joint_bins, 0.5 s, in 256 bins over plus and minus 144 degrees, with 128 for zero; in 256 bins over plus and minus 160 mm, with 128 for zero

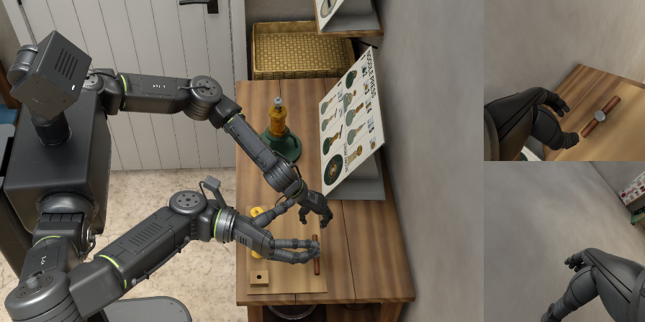R joints -8 125 21 135 -152 71 15, 525 -304 625, 96 27 -4, 27 -96 2, 81, tips 13 -10 103, 18 89 104, 3 90 105, -11 90 102, -24 88 86. L joints 69 18 -97 67 43 -45 58, 630 44 114, 0 0 -100, -97 23 0, 37, tips 13 -15 105, 20 -64 106, 5 -64 105, -8 -34 56, -18 -33 50. Torso joints 852. Base. Camera 410 -873 1473, 2 65 -76, 100 -8 -4

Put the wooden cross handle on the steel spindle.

128 128 128 128 128 128 128 255 128 128 128 128 128 128 128 128 128 128 128 128 128 128 128 124 120 129 116 126 131 128 116 128 128 128 128 128 128 128 128 128 128 128 128 128 128 128 128 128 128 128
